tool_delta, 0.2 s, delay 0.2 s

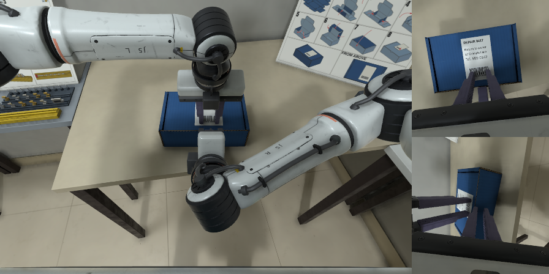R 9 425 307, 0 56 83, 0 83 -56, 15. L 9 406 357, 0 97 24, 100 0 1, 30. Base. Head 0 54. Camera 1295, 0 81 59, 100 0 0

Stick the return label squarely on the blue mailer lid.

R501503504498500500499 L502500502500500500499 B500500500
